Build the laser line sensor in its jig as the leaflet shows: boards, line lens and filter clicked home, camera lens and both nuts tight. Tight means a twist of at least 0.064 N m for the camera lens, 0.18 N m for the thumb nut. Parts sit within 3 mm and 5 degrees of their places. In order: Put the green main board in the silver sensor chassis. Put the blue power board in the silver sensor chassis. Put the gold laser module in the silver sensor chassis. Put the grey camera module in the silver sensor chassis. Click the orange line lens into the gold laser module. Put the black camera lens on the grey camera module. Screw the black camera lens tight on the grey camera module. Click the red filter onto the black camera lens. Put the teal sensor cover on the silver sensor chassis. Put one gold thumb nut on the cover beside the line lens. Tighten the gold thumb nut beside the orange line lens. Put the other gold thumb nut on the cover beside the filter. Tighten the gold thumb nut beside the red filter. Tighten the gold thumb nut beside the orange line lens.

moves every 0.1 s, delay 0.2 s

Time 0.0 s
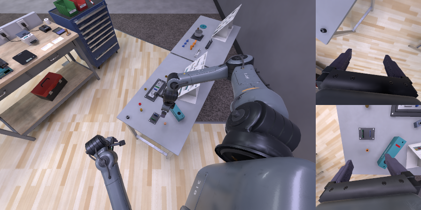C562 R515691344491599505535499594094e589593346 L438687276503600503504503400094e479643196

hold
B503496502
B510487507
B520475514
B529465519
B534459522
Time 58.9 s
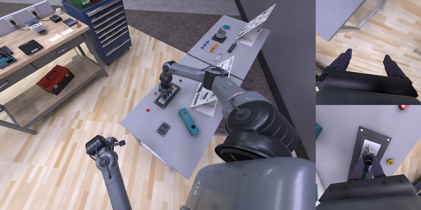C561 R512709385500600500403500524026e566611345 L436690276503600503506503400094e479645196

R499500500500501500500
hold
R500500500
hold
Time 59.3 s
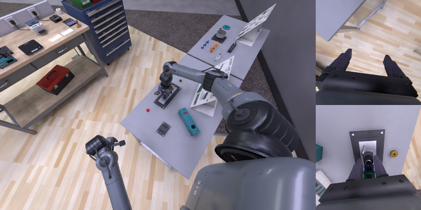C561 R512710385500600500413500550033e566612344 L436690276503600503506503400094e479645196

hold
hold
R499494500500483500500
R499489500500466500500
R500492501500456500500
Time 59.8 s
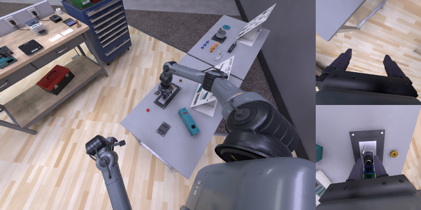C561 R512709385500600500411500546033e566612344 L436690276503600503506503400094e479645196

R500497500500450500500
R500500499500447500500
R500500500500447500500
R500500500500447500500
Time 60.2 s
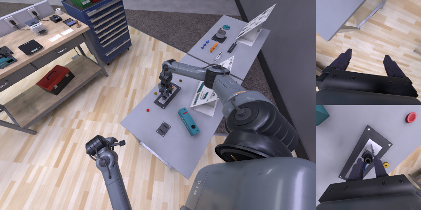C561 R512706385500600500402500478033e567608346 L436690276503600503506503400094e479645196

R500500500500447500500
R501500500500447500500
R500500500500447500500
R500500500500447500500
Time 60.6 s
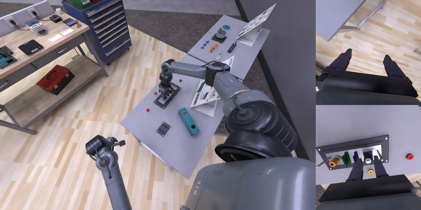C561 R512707385500600500450500414033e567605348 L436690276503600503506503400094e479645196

R499500500499446500500
R500500501500446500500
R500500500500447500500
R501500500500447500500e498490505
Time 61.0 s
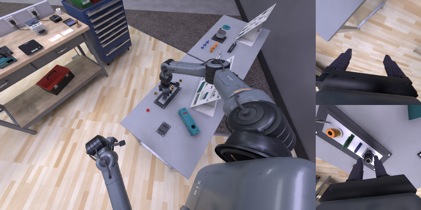C561 R512707385500600500529500404033e566602350 L436690276503600503506503400094e479645196

R499500500500447500500
R500499500500447500500
R500500500500447500500
R501500500500447500500
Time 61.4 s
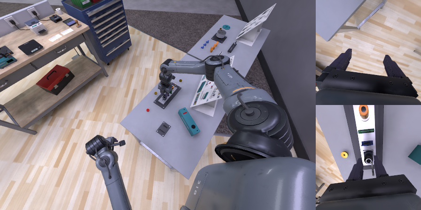C561 R512706385500600500590500456033e565599351 L436689276503600503506503400094e479645196

R500501500500447500500
R499505500500447500500
R500509499499454500486
R500507500500494500500
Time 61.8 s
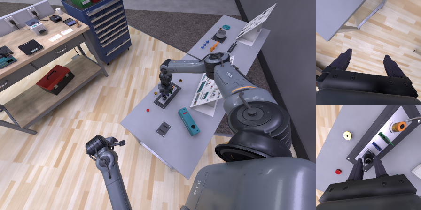C561 R512707385500600500594500535033e564596352 L436689276503600503506503400094e479645196

R500502501500536500500
R501500500500554500500
R500500500500557500500
R500500500500557500500
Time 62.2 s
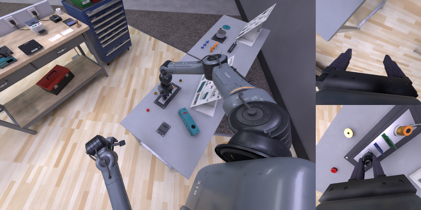C561 R512709385500600500597500526026e563598352 L436689276503600503506503400094e479645196

R500500500500557500500
R500500500500557500490
R499500500500557500500
R499500500500557500500e501504498
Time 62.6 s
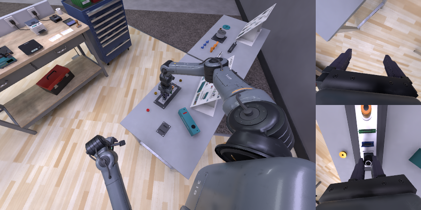C561 R512709385500600500582500442026e564601351 L436689276503600503506503400094e479645196

R499500500500558500500
R499500500500557500500
R500500500500557500500
R500500500500557500500
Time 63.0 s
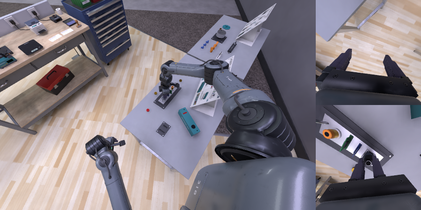C561 R512709385500600500507500400026e565603349 L436689276503600503506503400094e479645196

R500500500500557500500
R499500500500558500500
R499500500500557500500
R499500500500557500500
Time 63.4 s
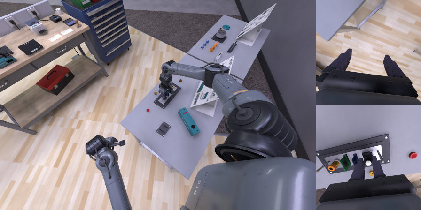C561 R512709385500600500428500431026e566607347 L436689276503600503506503400094e479645196

R500500500500557500510
R500500500501557500508
R500500500501553500500
R500500500500533501500
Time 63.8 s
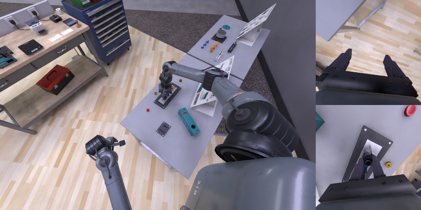C561 R512709385501600500401501511026e566611345 L436689276503600503506503400094e479645196

hold
R500500501500501500500
hold
R500500500500500500500
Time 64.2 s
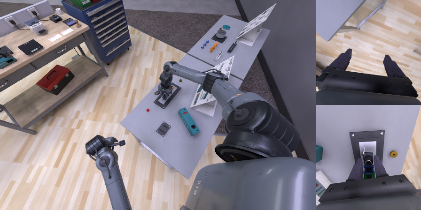C561 R512709385500600500413500550034e567614343 L436689276503600503506503400094e479645196

hold
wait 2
R500495500500483500500
R500491500500466500500e502488507
R500493501500456500500e501487508
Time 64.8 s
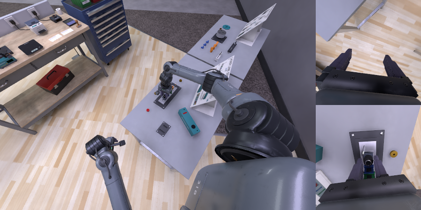C561 R512709385500600500413500550034e566614343 L436689276503600503506503400094e479645196

R500497501500450500500
R500500499500447500500
R500500500500447500500
R499500500500447500500
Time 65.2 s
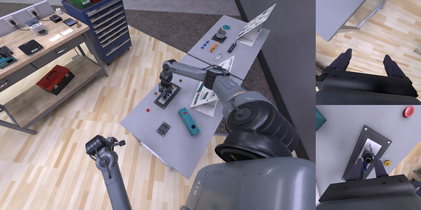C561 R512706385500600500401500488034e567609346 L436689276503600503506503400094e479645196

R500500500500447500500
R500500500500446500500
R501500500500446500500
R500500500500447500500
